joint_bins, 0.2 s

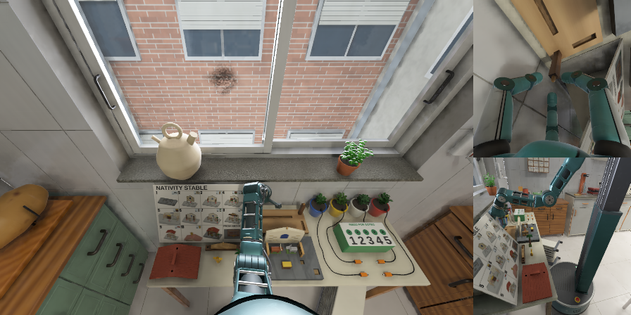R joints -20 25 75 -25 -65 -115, 590 168 133, 17 26 -95, -81 58 2, 37, tips 0 -27 152, 23 13 153, -23 14 152. Torso joints 742. Base. Head 25 43. Camera 105 35 903, 66 31 -68, 42 -91 0

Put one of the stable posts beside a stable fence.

128 129 118 126 135 132 53 128 131 128 125 126 127 131 126 127 128 128 128 128 128 128
